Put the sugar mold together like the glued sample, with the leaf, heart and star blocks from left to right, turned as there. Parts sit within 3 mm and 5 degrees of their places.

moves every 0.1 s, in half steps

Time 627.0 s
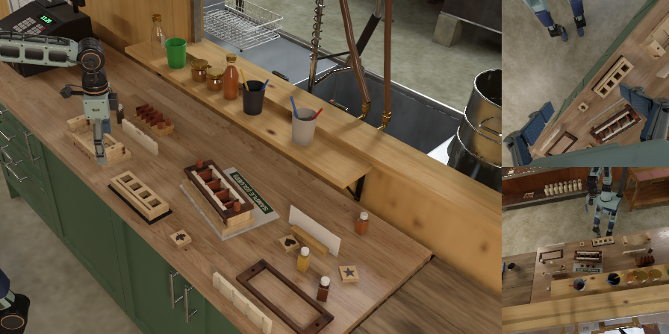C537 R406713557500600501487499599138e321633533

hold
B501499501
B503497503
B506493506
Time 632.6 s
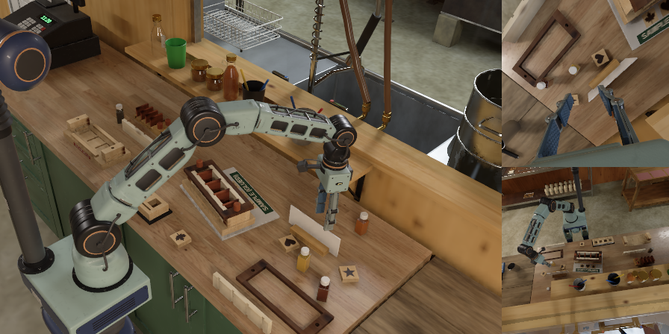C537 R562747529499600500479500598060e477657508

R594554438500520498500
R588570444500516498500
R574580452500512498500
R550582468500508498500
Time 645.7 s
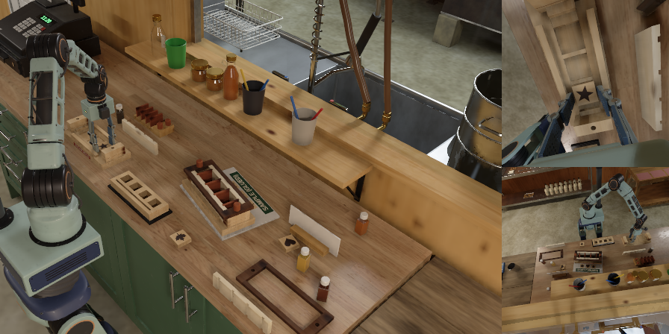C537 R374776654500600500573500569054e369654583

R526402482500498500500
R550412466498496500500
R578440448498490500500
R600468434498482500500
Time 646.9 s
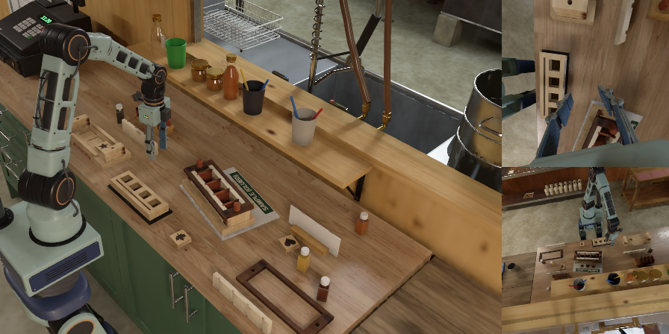C537 R433756615499600500539500592060e392636556

R610500426500470498500
R610500428498470500500
R612502428498468500500
R612502426500468498500
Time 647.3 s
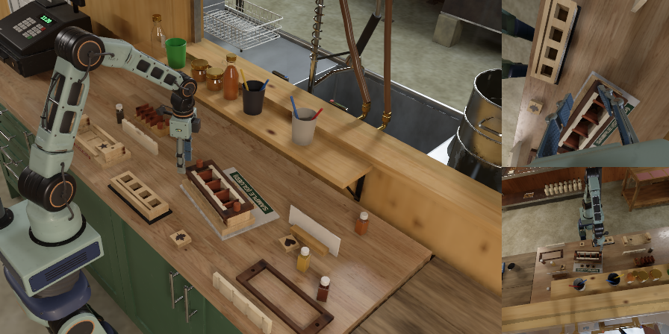C537 R458756599499600500516500599060e402637552

R610500426500470498500
R610498426500470500500
R610500428500470500500
R610502428500470498500
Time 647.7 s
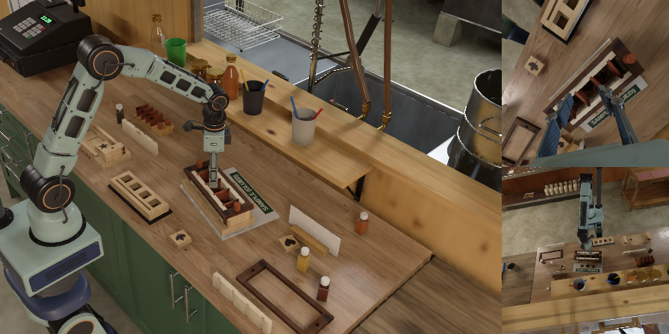C537 R482756583499600500493499600060e415641549

R610500426500472498500
R610500426500474498500
R612500426500474498500
R612502428500474498500
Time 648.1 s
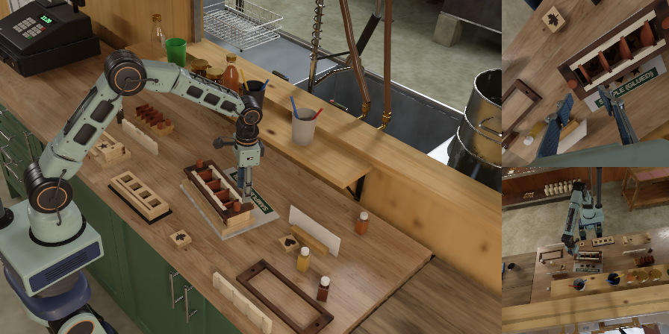C537 R506756567499600500473499596060e430649544

R612504426500476498500
R610508426500480498500
R604524432500482498500
R594542440500484498500
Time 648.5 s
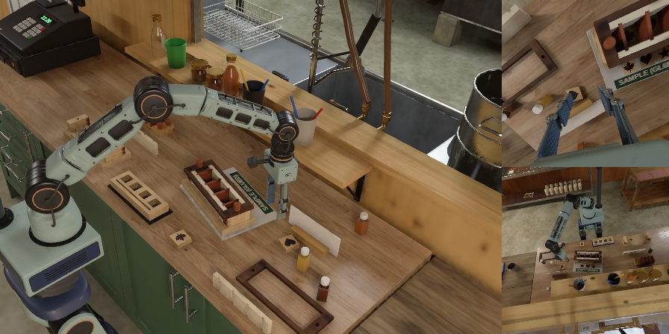C537 R530758551499600500457499590060e447664537

R564560458500490498500
R534566478
R512554494
R504536500
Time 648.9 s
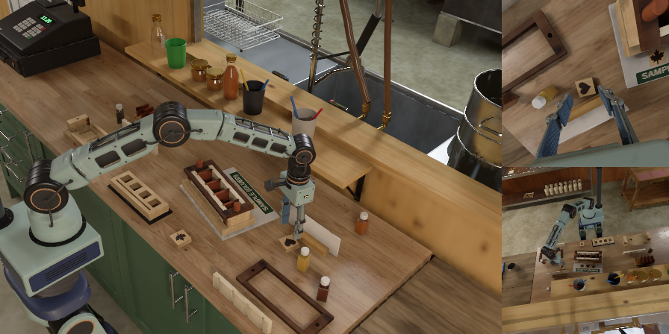C537 R539771545499600500453499588060e456677534

R500520502
R500512502
R498508502
R498506500
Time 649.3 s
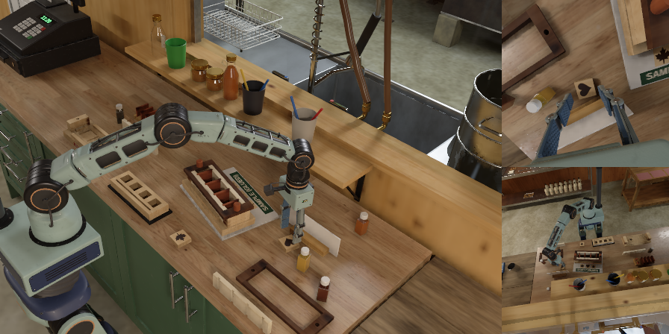C537 R539775545500600500453500588060e456678535

R500504500
hold
hold
hold
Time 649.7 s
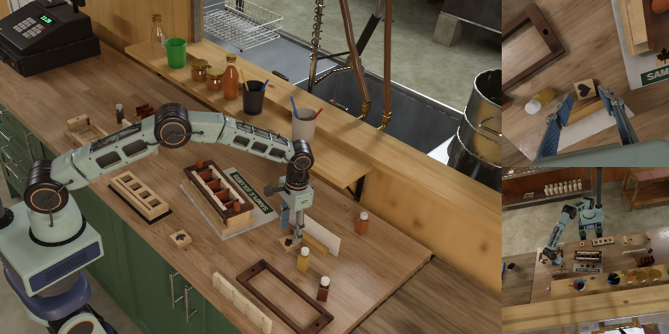C537 R539775545500600500453500588060e456678535

R500516500
R502534500
R500540500
R500532500
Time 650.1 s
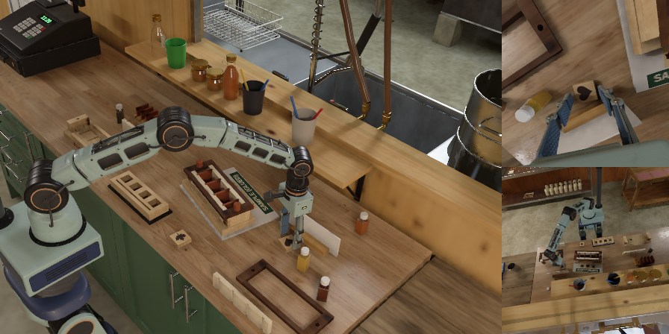C537 R539782545500600500453500588060e457681535

R500522500
R500512502
hold
R500502500
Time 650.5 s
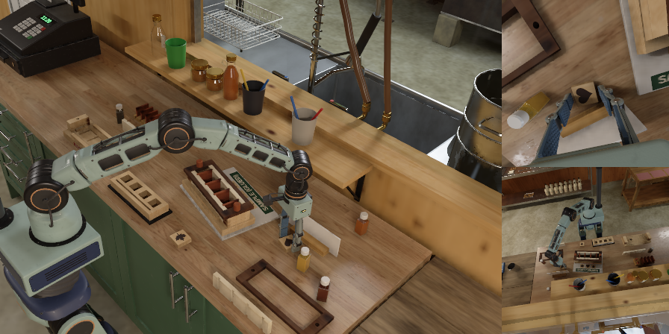C537 R539784545500600500453500588060e458682535

hold
R500500500500500500477
hold
hold
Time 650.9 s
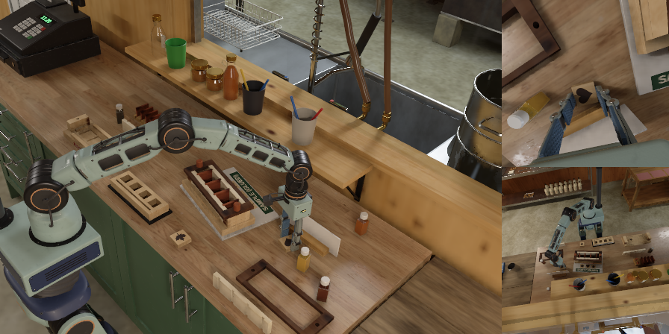C537 R539784545500600500453500588048e458682535

hold
hold
hold
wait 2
R500462500
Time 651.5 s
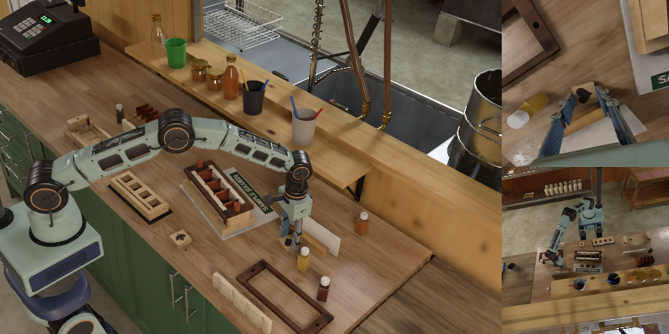C537 R539784545500600500453500588048e458682535

R500420500
R490390506
R476388516
R450406534498492502500
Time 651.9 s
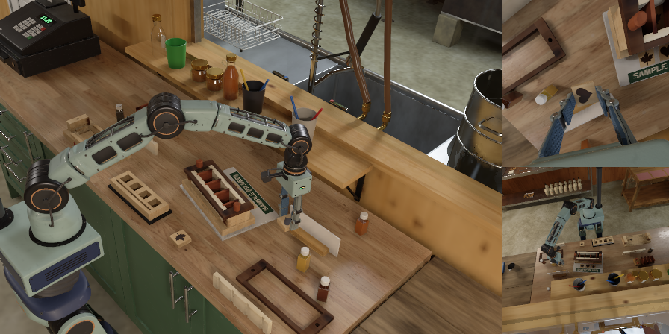C537 R536761548501600500453500588048e452671535

R424432552498482502500
R406464566500476500500
R398486572500474502500
R392498574500472502500
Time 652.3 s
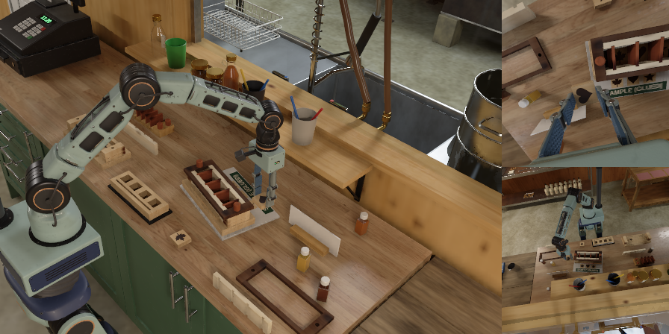C537 R515754562501600500438500578048e437654539

R392500574500472502500
R392500572500470502500
R394500572500466502500
R394500574500466502500
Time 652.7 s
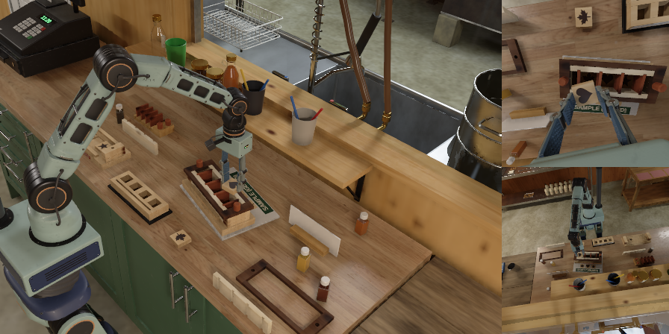C537 R492754578501600500421501561048e423644542

R394498572500466502500
R394498572500464502500
R396500572500462502500
R396500572500462502500
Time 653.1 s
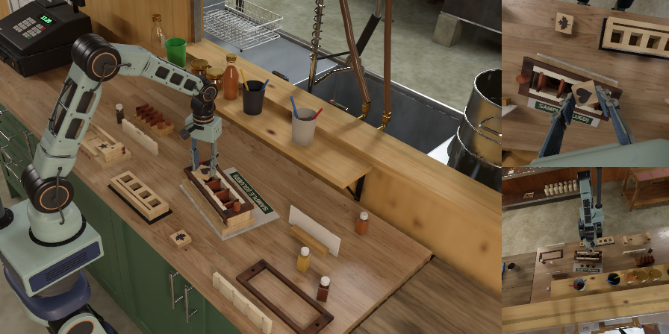C537 R468754594500600500407500537048e412638544

R394500572500462502500
R396500572500462500500
R394500574500462500500
R394500574500462502500
